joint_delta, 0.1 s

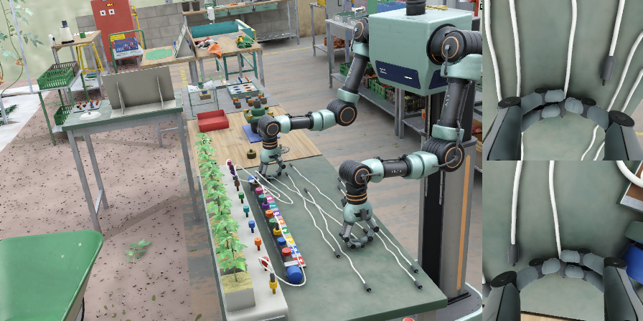R joints 19 1 80 -4 -97 -9, 522 -267 0, 1 -9 -100, 99 14 0, 2, tips 0 -11 128, 12 5 130, -12 10 130. L joints 12 7 88 2 -99 -6, 485 302 0, 1 9 -100, -100 8 0, 2, tips 0 11 128, 12 -6 130, -12 -10 130. Torso joints 813. Base. Camera 1157 1344 843, -28 -87 -40, -93 35 -12

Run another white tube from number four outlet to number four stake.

R491515530543494523498t500518488i500484490m500485491 L488527530565502540498t500480485i500518488m500518488 B500500500
